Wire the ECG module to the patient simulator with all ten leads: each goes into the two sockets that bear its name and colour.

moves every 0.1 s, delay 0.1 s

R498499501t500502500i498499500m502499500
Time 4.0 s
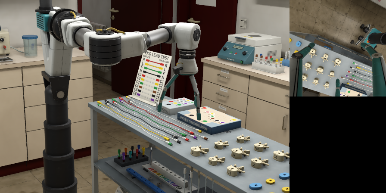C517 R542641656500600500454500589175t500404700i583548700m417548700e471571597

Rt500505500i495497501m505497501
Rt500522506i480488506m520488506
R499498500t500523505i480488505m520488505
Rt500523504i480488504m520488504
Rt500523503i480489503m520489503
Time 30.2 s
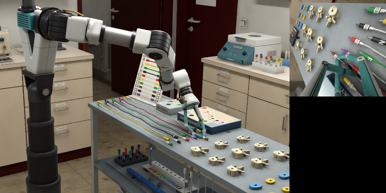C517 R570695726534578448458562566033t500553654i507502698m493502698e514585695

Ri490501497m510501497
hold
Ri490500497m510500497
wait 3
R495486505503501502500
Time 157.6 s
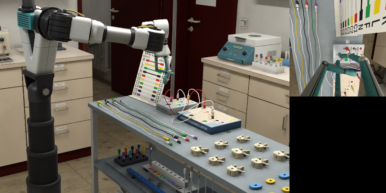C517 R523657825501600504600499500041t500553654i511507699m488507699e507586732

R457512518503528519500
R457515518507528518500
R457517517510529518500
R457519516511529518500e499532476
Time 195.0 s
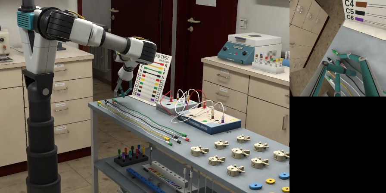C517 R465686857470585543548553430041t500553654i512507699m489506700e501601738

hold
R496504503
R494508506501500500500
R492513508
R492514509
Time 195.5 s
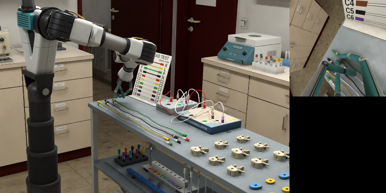C517 R464688858470585544548553430041t500553654i512507699m489506700e499603739

R493514508
R494512506
R495510505
R496508503
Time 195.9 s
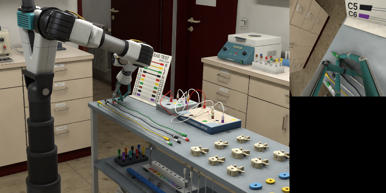C517 R462693861470585544548553430041t500553654i512507699m489506700e497606742

R498505502m500501500
Rm499504501
R498502500i500501502m499507501
Rm498510502
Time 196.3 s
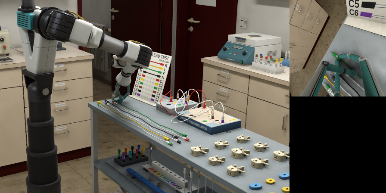C517 R462694862470585544548553430039t500553654i511506698m489504699e496606742

Ri500502502m497512502
Ri501503502m497513502
Ri487494495m515496495
hold
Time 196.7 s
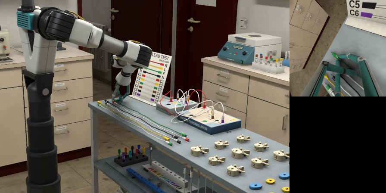C517 R462694862470585544548553430039t500553654i510506700m489507699e496606743

Ri490495496m511496496
Ri491501497m506502498
Ri491502498m505503499
hold
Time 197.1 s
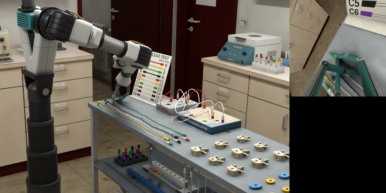C517 R462695862470585544548553430033t500553654i508502698m493503698e496607742

hold
Ri492500498
hold
hold
R503487494498499498500e507486499
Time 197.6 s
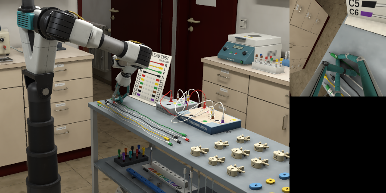C517 R462694862470585544548553430033t500553654i507502699m493504698e496607742

R508472488495497496500
R516453481492494492500
R522444477489492489500m508498497
R531443476486489483500m510497496
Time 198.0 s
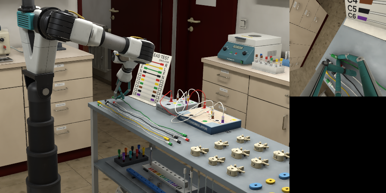C517 R466685857474589538554546430034t500553654i507503699m493507698e501595741

R538448478483486479500i493500498m511496496e504443517
R544454480481485476500m511496496e497444523
R546457482481484474500m511496496e492449525
R546459482481484474500i492501498m511497496e489456524
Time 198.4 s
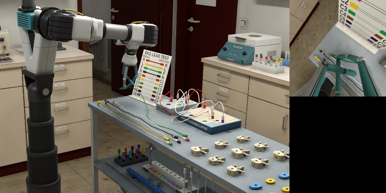C517 R481668847493598517573517434034t500553654i507502699m494506698e502576747

R546461481482484473500e489460520
R547465480482485473500e488465518
R548469480484485472500
R550477478486485471500
